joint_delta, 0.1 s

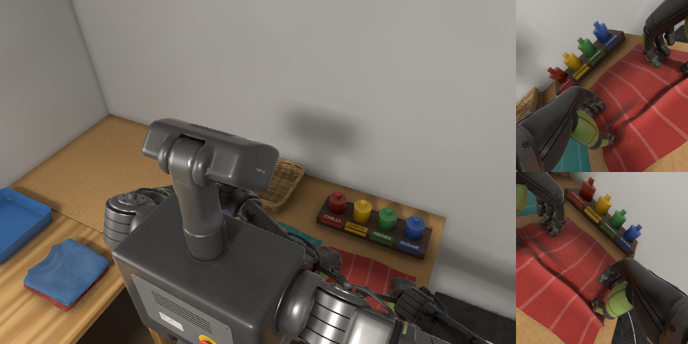R joints 39 87 -78 136 20 -42 69, 329 -281 14, 1 5 -100, 98 20 2, 32, tips 15 25 123, 21 69 125, 4 73 125, -12 69 122, -28 71 109. L joints 64 2 -101 112 24 -97 104, 327 -109 15, 1 -5 -100, -99 14 -1, 49, tips 15 -15 124, 21 -77 125, 4 -80 125, -13 -75 122, -27 -77 109. Torso joints 405. Base. Camera -290 -307 971, 63 41 -66, 51 -86 -5

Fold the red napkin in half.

R497497498497494500504483t501512498i500496499m500496499r500498500l501499500 L497500494498496502502476t501481497i500507499m500506499r500502500l500501500 B500500500
